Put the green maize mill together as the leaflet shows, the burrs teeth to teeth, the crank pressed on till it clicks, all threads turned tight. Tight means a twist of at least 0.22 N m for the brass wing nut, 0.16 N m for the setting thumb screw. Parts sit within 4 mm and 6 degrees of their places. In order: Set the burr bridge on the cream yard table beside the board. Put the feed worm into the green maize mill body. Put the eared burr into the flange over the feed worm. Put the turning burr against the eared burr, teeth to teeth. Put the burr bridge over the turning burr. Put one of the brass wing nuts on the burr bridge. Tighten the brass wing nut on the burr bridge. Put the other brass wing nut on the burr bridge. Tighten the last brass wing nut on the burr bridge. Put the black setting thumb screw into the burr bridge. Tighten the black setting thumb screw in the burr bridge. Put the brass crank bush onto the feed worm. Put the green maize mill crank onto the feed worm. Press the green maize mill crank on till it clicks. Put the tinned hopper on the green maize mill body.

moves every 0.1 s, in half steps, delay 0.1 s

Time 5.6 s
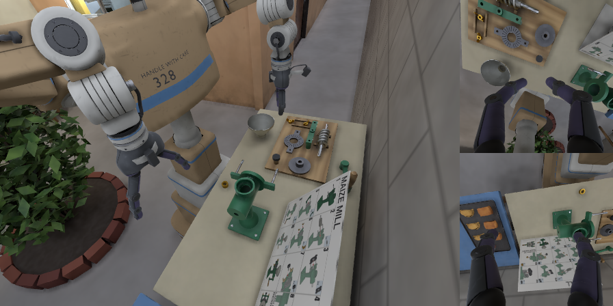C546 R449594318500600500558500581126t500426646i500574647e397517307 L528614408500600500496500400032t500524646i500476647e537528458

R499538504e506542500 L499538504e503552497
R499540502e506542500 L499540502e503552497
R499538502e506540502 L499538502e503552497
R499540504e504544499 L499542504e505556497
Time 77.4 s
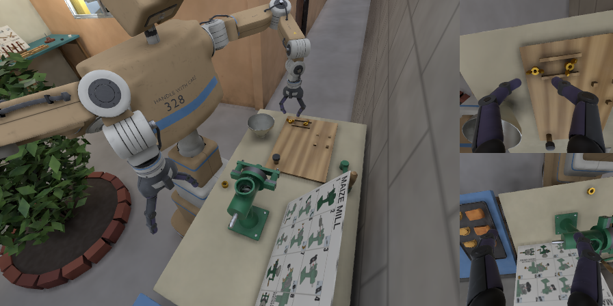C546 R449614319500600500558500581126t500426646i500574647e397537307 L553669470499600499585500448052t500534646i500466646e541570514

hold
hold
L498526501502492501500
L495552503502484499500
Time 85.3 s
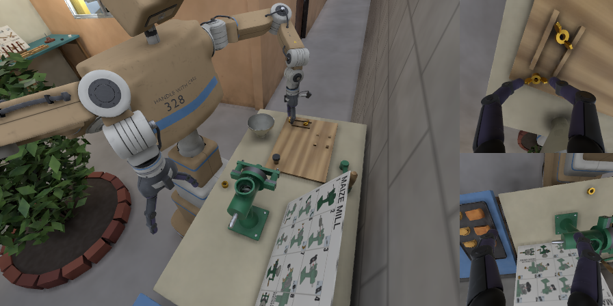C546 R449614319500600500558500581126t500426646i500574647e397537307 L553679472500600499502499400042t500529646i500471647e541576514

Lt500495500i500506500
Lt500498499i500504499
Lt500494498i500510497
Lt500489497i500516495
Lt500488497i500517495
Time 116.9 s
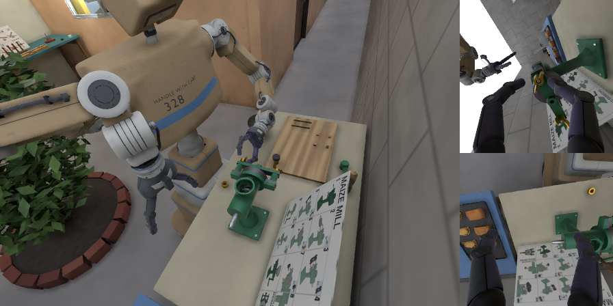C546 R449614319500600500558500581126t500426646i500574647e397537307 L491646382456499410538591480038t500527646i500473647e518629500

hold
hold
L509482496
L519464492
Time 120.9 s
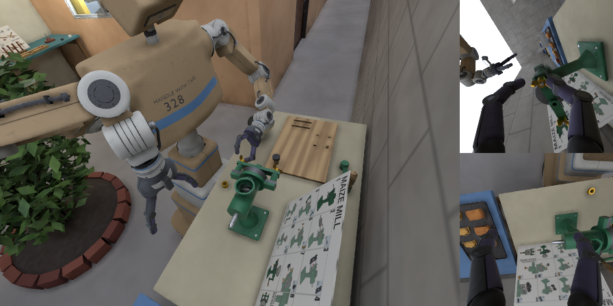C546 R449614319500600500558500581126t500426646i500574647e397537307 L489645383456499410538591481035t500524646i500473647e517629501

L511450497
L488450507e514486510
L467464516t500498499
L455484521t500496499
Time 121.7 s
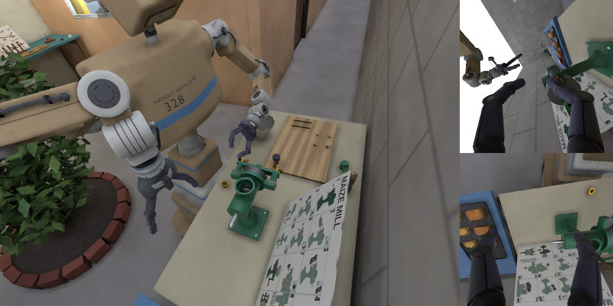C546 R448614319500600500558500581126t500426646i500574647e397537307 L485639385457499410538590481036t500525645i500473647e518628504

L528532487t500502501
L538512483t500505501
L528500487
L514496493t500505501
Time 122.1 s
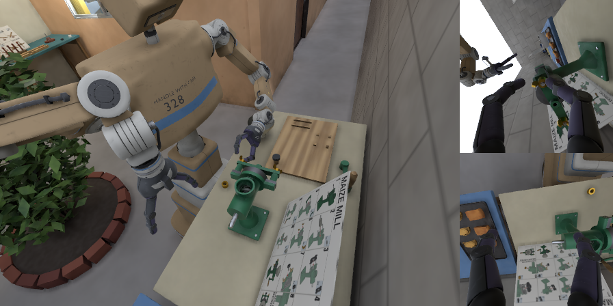C546 R449614319500600500558500581126t500426646i500574647e397538307 L489645383456499410538591481034t500524645i500473647e517629501

Lt500503500
Lt500502500
L499498502t500496500i500505500
L499506496
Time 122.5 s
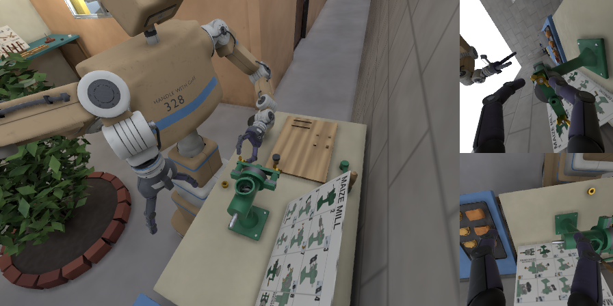C546 R449614319500600500558500581126t500426646i500574647e397537307 L491645382456499410538591481040t500529646i500473647e518628500

L501512490t500495500i500505500
L500508492t500495500i500505500
Lt500497500i500501500
Lt500496499i500506499
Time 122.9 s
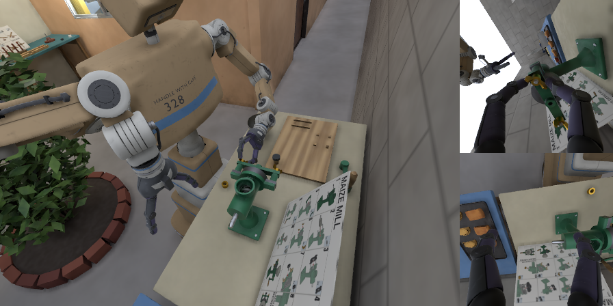C546 R449614319500600500558500581126t500426646i500574647e397537307 L491647380456499410538591481028t500523646i500479647e518629498

L497498503498500493500t500492497i500512496
L499498502483498462500
L499498502467498429500t500495499i500507498
L499498502457500410500t500498500
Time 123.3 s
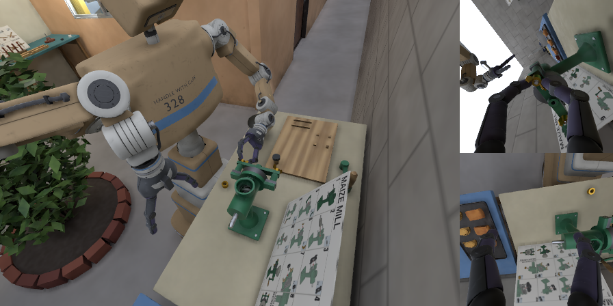C546 R448614319500600500558500581126t500426646i500574647e397537307 L491647380457499410552581475016t500517644i500485645e518629499

L499498502456500406500t500499500i500504499
L499498502454500405500
L499498502454498405500t500500501i500503499
L499498502454498407500i500502500
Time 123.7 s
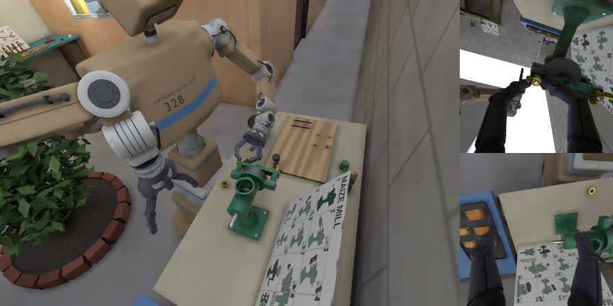C546 R449614319500600500558500581126t500426646i500574647e397537307 L491647381456499410588523457016t500517645i500485645e521627498

L499498502454500405500t500501500
L499498502454500405500i500501500
L499498502456500406500t500501500e519484490
L499498502454498405500t500501500i500499500
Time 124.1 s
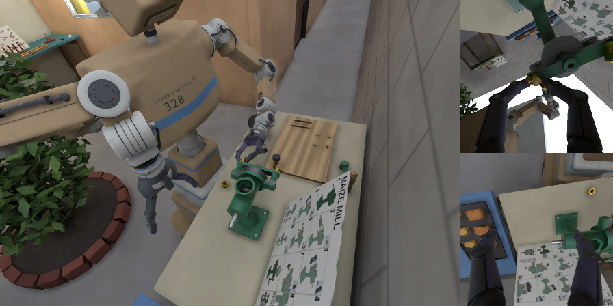C546 R449614319500600500558500581126t500426646i500574647e397537307 L491647381456499410579451462017t500518645i500484646e524625497

L500498500456498408500
L500498500456498408500
L500498500459500413500
L500498500472500441500t500498500i500501500
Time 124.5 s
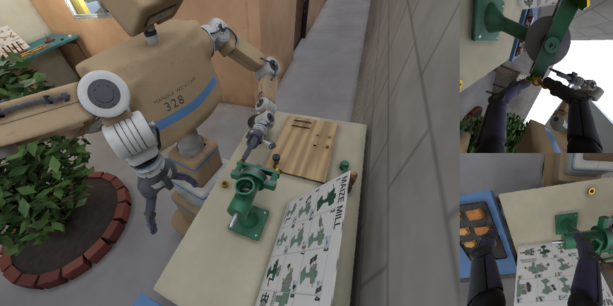C546 R449614319500600500558500581126t500426646i500574647e397537307 L491647381457500410531406486020t500519645i500483646e526622496

L500498500488500474500t500497500i500504499
Lt500495499i500505498
Lt500496499i500504499
Lt500497499i500503499
Lt500501500i500499500
Lt500506500i500493500
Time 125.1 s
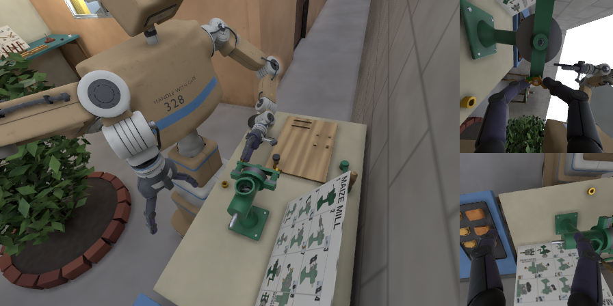C546 R449614319500600500558500581126t500426646i500574647e397537307 L491647381457500410513401494019t500519646i500483646e527621495

Lt500510500i500489500
Lt500510500i500489500
L499496502498500499500i500491500
Lt500502500i500496500
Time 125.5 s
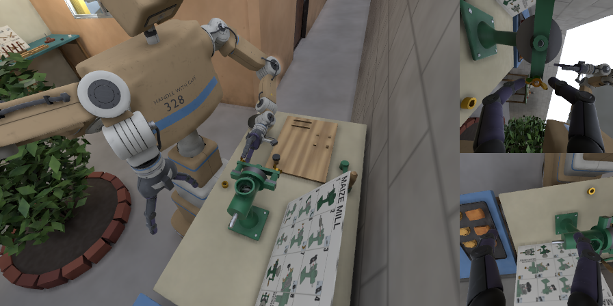C546 R449614319500600500558500581126t500426646i500574647e397537307 L491647380457500410513401494038t500528646i500474646e527621495

L497498503i500499500
L500498508t500499500i500501500
L512498532505500497500
L526496558512500493500
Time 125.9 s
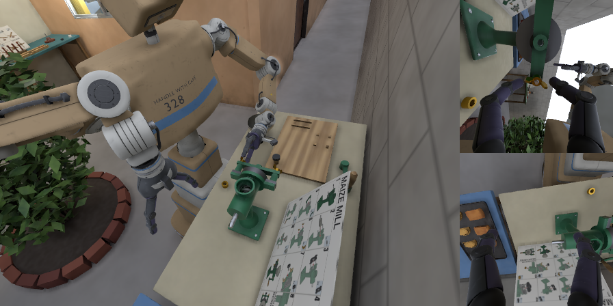C546 R449614319500600500558500581126t500426646i500574647e397537307 L492647381457499410513401494043t500530646i500470646e527621496

L532496560522502487500
L528496544529504483500
L525496529534504480500
L525496525537504479500
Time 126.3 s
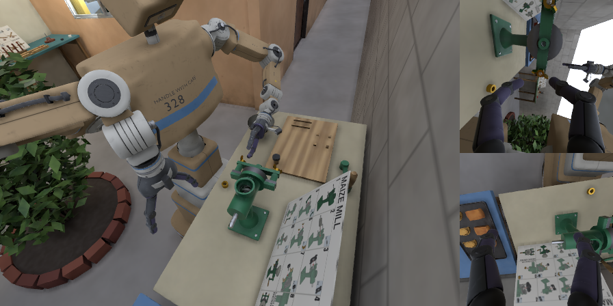C546 R449614319500600500558500581126t500426646i500574647e397537307 L498647392457518412503402478042t500529646i500471646e532612505

L527496524536504480500
L527498522536504480500e533440486
L528500518536504480500
L529500516537504479500
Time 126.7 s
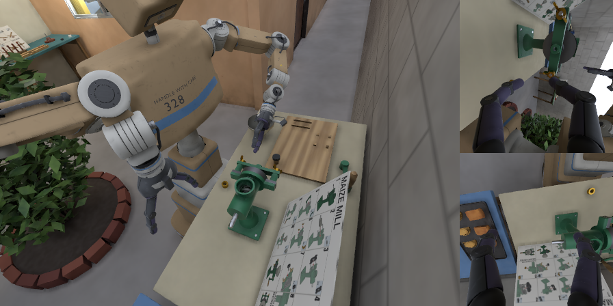C546 R449614319500600500558500581126t500426646i500574647e397537307 L503648396459542419491410457042t500529646i500471646e538600506

L529500516537504479500
L531502516537504479500
L529504514537504479500
L530506512537502479500
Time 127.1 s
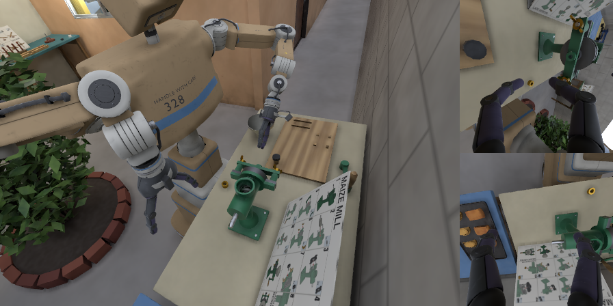C546 R449614319500600500558500581126t500426646i500574647e397537307 L509650399465566434478425437042t500529646i500471646e543591499

L528508511537502479500
L528510511538504481500
L527512509539504479500
L525514507537502479500
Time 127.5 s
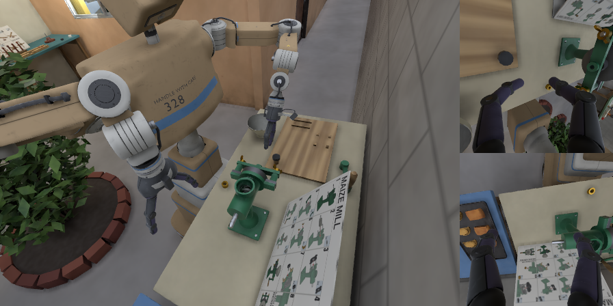C546 R449614319500600500558500581126t500426646i500574647e397537307 L517653403476587456466451420042t500529646i500471646e546582487

L523518506537502479500
L521520506536504480500
L515526504537504479500e478472401
L510530503536502480500e469468395
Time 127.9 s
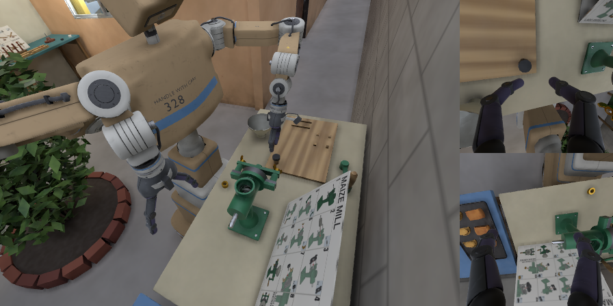C546 R449614319500600500558500581126t500426646i500574647e397537307 L522656404487596477460474412042t500529646i500471646e546577470

L504524501529502483500e467470413
L501518502520502487500e472474433
L499518504510502492500
L499516504
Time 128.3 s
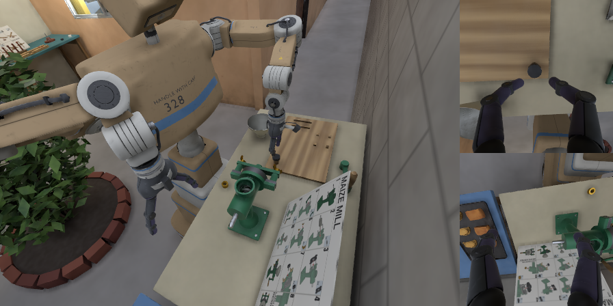C546 R448614319500600500558500581126t500426646i500574647e397537307 L524662405499600498457497410042t500529646i500471646e540571453

L499510502
L499504502500500500500
L498500501
hold
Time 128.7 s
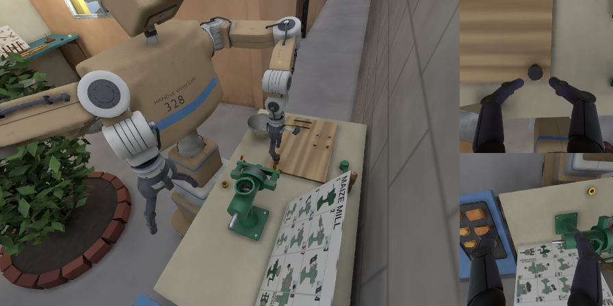C546 R449614319500600500558500581126t500426646i500574647e397537307 L524665405500600500457499410042t500529646i500471646e539571451

hold
hold
L501526504
L502554507
L500554506
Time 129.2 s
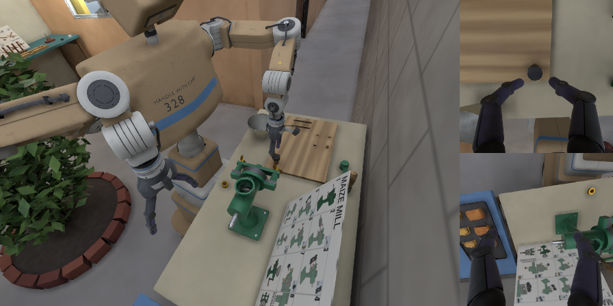C546 R448614319500600500558500581126t500426646i500574647e397537307 L524666405500600499457499410042t500529646i500471646e539573450

L499532504
L499512504
L499502502
hold
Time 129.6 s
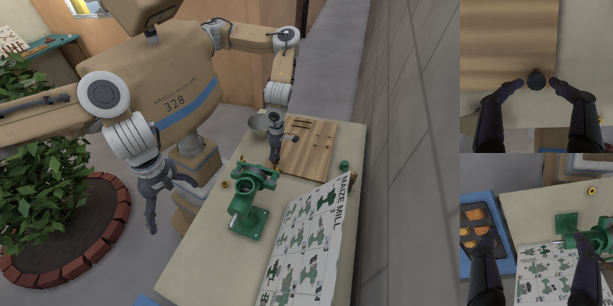C546 R449614319500600500558500581126t500426646i500574647e397537307 L524675405500600500457500410042t500529646i500471646e538578450

hold
Lt500496500i500504500
hold
Lt500496500i500504500
Lt500496500i500504500
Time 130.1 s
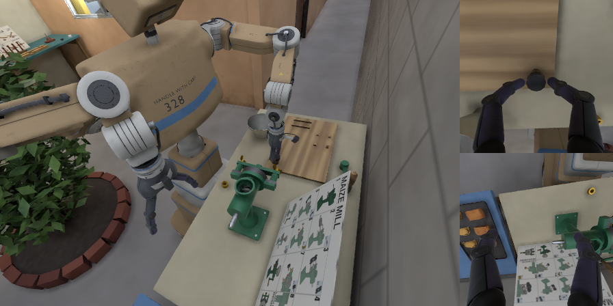C546 R448614319500600500558500581126t500426646i500574647e397537307 L524675405500600499457499410037t500526646i500473646e538578450

Lt500496500i500504500
Lt500496500i500504500
Lt500501500i500499500
Lt500497499i500505499
Lt500493498i500511497
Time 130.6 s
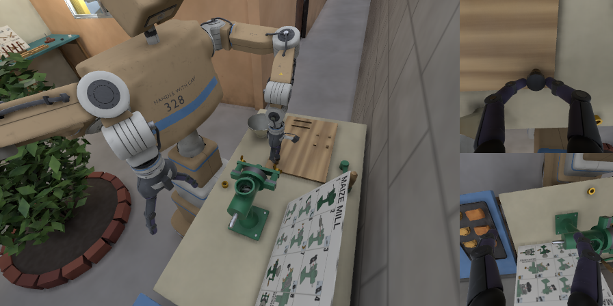C546 R448614319500600500558500581126t500426646i500574647e397537307 L524675405500600499457499410029t500523646i500477646e538578450

Lt500490497i500514496
hold
Lt500490497i500514496
Lt500490497i500515495
hold
Lt500490497
L499492504i500516495
L499468504
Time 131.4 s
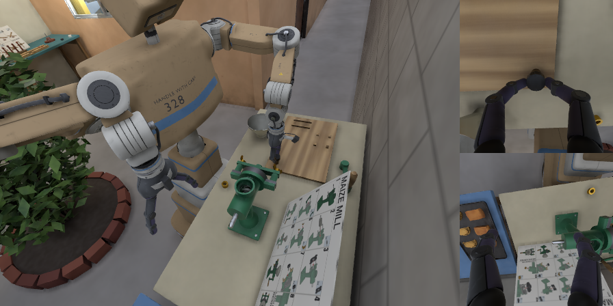C546 R448614319500600500558500581126t500426646i500574647e397537307 L524675405500600499457499410026t500521646i500478646e538578450

L499444502498498501500
L499442502489496510500
L499458504478494519500
L499470504471490525500
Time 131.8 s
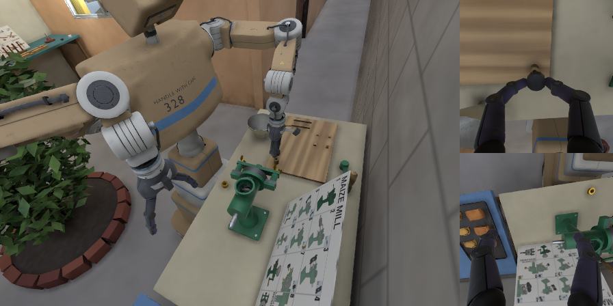C546 R448614319500600500558500581126t500426646i500574647e397537307 L524666405496600494458493409026t500521646i500479646e540573454

L498472501470490527500
L495472497470490527500
L493472494471490525500
L491476494471490525500
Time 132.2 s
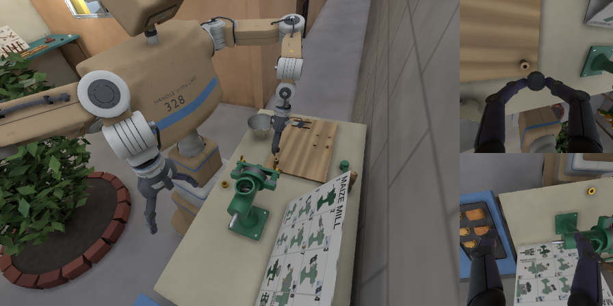C546 R449614319500600500558500581126t500426646i500574647e397538307 L523661404481595476467471410026t500521646i500479646e546575471

L492476492468490527500
L490478491468490527500
L490478491471490525500
L488480489471490525500
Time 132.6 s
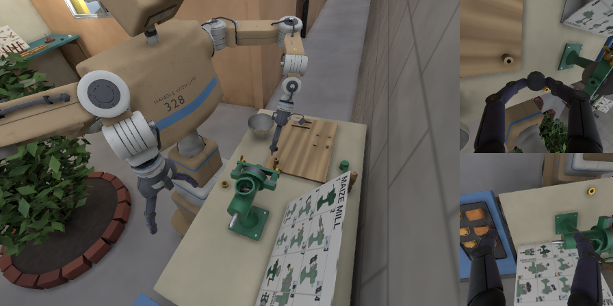C546 R449614319500600500558500581126t500426646i500574647e397538307 L521655401466581453482445418026t500521646i500479646e547580485

L487482486468490527500
L485484486468492527500
L486484484468490527500
L486486484471490525500
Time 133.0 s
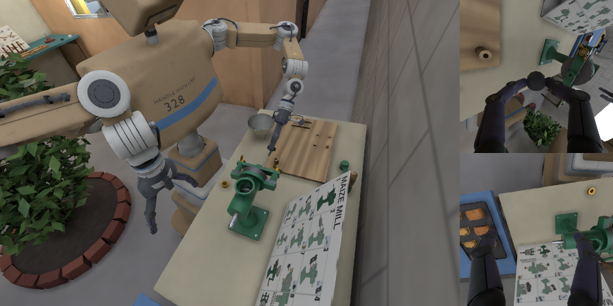C546 R449614319500600500558500581126t500426646i500574647e397538307 L518652397456562435499427431026t500521646i500479646e545587495

L486488484471490525500
L484490483471490525500
L482490481469490525500
L483492479469490525500
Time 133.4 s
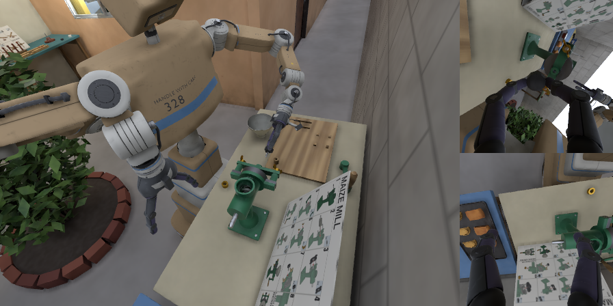C546 R449614319500600500558500581126t500426646i500574647e397538307 L515649393452540422517417447026t500521646i500479646e542596500

L483494479468490527500
L483496479468490527500
L485498479471488525500
L486498482476490521500
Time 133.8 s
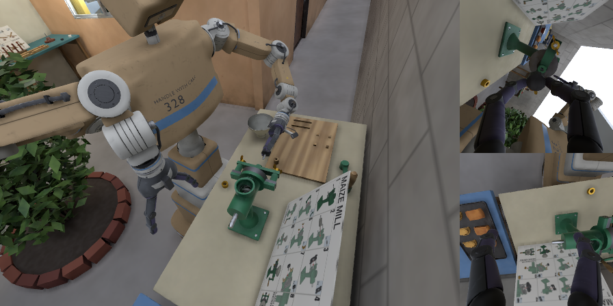C546 R449614319500600500558500581126t500426646i500574647e397538307 L513648389452516413534412465026t500521646i500479646e536607500

L489498485481494516500
L489498485490496508500
L489498485
L493498488
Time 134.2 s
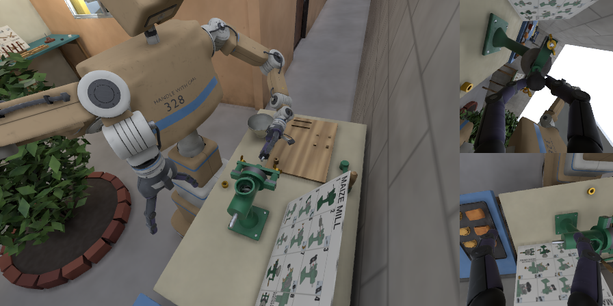C546 R449614319500600500558500581126t500426646i500574647e397537307 L510647385456499410545413479026t500521646i500479646e532615498

L495498495
hold
L498496501
hold
hold
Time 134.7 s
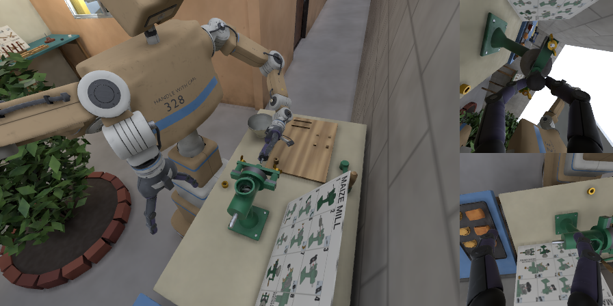C546 R449614319500600500558500581126t500426646i500574647e397537307 L510647383456499410545413479026t500521646i500479646e531616496

L495496495498500501500
L491494487
L489496487
L492496490
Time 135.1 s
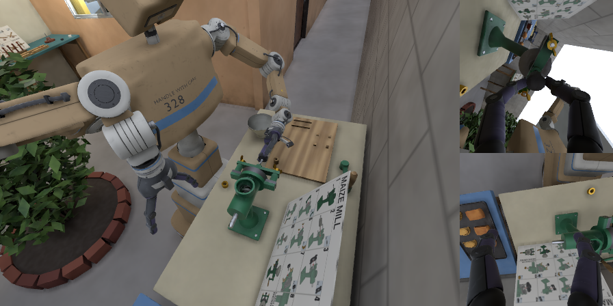C546 R449614319500600500558500581126t500426646i500574647e397538307 L509647382456498410546413480026t500521646i500479646e531617495

L494498490
L494498490
L492498490e503498482
L492496490
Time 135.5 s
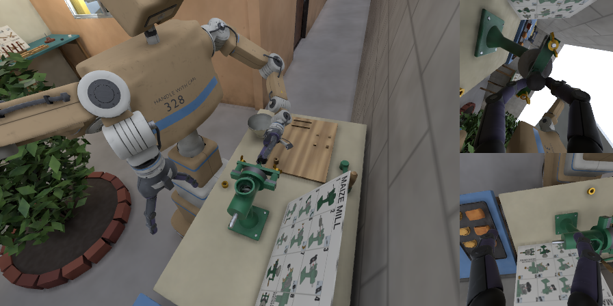C546 R449614319500600500558500581126t500426646i500574647e397537307 L508647380456498410546413480026t500521646i500479646e531617493

L493496488
L492498490
L492498492
L494496492496500493500
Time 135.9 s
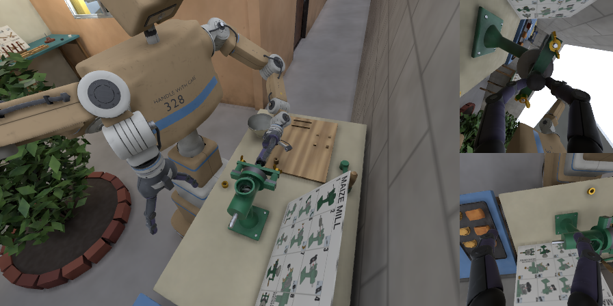C546 R449614319500600500558500581126t500426646i500574647e397537307 L507647377456498410546413480026t500521646i500479646e531617491

L497496497480500460500
L498496499460498422500
L498496499450498398500
L498496499450498398500
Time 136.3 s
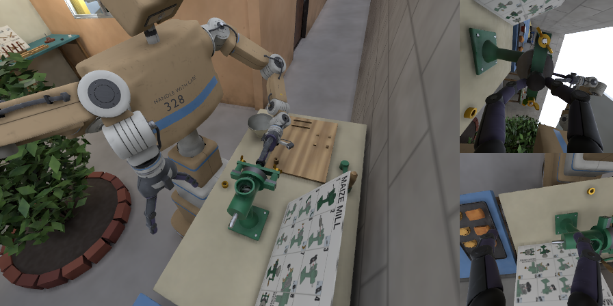C546 R449614319500600500558500581126t500426646i500574647e397537307 L506647376456498410521403492026t500521646i500478646e532617489

L498496499468498434500
L498494499486500474500
L498494499
hold
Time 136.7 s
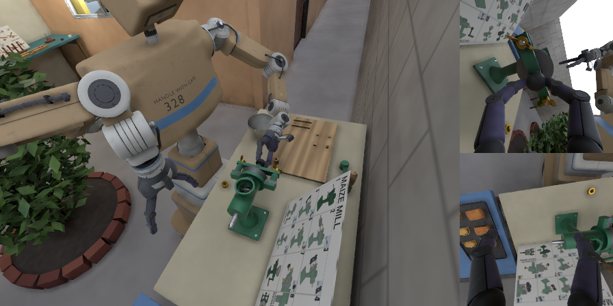C546 R449614319500600500558500581126t500426646i500574647e397537307 L506647376456499410473405515026t500521646i500478646e533615488

Lt500492497i500512496
Lt500497499i500504499
Lt500501500i500499500
Lt500504500i500497500
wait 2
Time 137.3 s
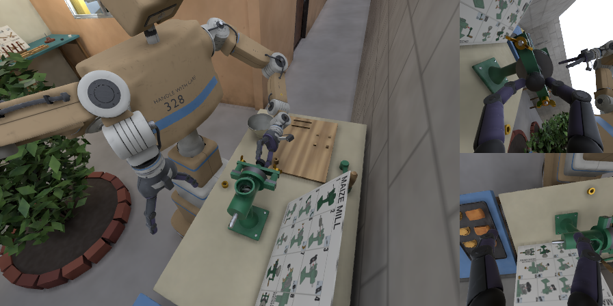C546 R449614319500600500558500581126t500426646i500574647e397537307 L506647376456498410473405515032t500523646i500475646e533614487

L499498502499500498500
L499498502490498481500
L497502503482498464500
L494518507487500470500
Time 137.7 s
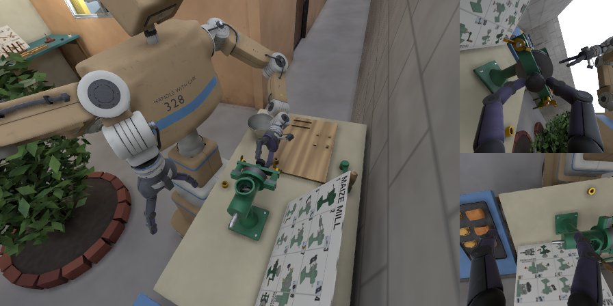C546 R449614319500600500558500581126t500426646i500574647e397537307 L506647376456498410469407517034t500525646i500474646e533614487

L494536509497500487500t500501500
L494540509t500501500
L497534503
L507522496
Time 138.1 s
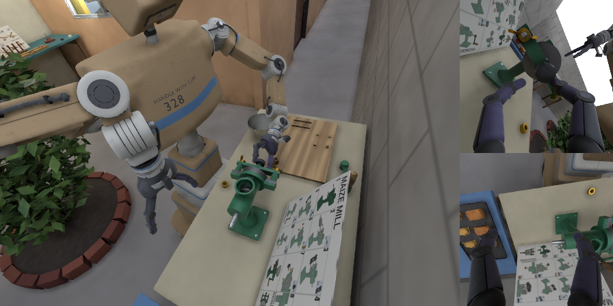C546 R448614319500600500558500581126t500426646i500574647e397537307 L505653377456499410457413522039t500529646i500474646e532616486

L519514492t500496499
L528502489t500495499
L538490483
L547474479t500495499
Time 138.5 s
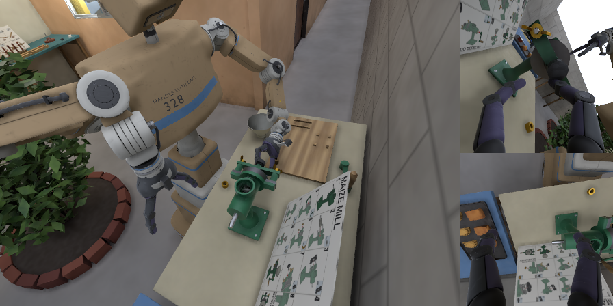C546 R448614319500600500558500581126t500426646i500574647e397537307 L506658376455500411456413522036t500526646i500474646e530618483

L549456478
L522456487t500509503
L501460496t500510503
L486470505t500508502
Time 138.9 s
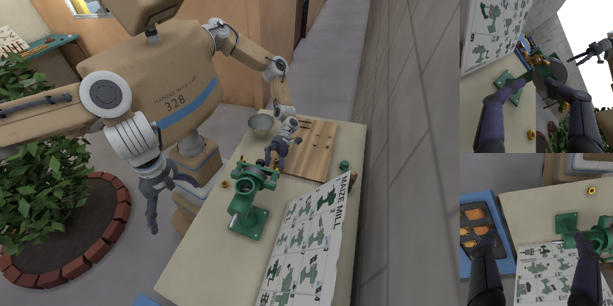C546 R449614319500600500558500581126t500426646i500574647e397537307 L515651372456500410456413522031t500522645i500474646e533616482

L479482511
L469496517t500501500
L464508520t500499500
L464518520
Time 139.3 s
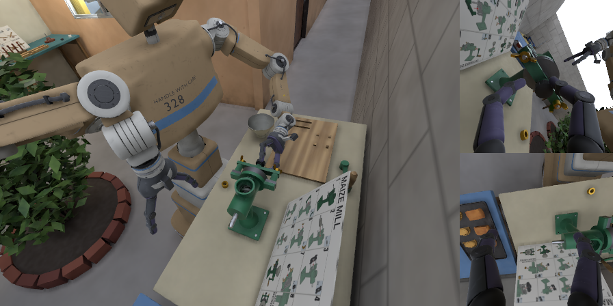C546 R449614319500600500558500581126t500426646i500574647e397537307 L510648374456499410456413522040t500530647i500474646e534614485

L469526517t500494499
L481530510t500492498
L493528504t500492498
L509522498t500492498
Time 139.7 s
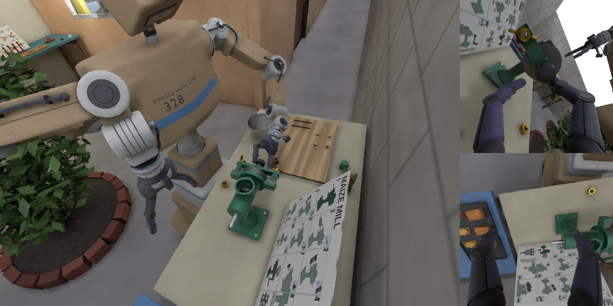C546 R448614319500600500558500581126t500426646i500574647e397537307 L504654376456499410457412522038t500529646i500474646e532617486

L520516493
L528502487t500495499
L538490483
L542472480t500499500
